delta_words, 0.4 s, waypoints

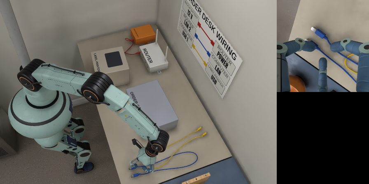R 16 1258 408, -32 94 -11, 89 34 30, 33, tips 0 -25 134, 21 12 133, -21 12 133. Base. Camera 1308, 1 83 56, 100 -1 0

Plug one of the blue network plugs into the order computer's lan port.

R down 5 ccw 1 tipleft 1 open 1t500500499i500500500m500500500 B500500500
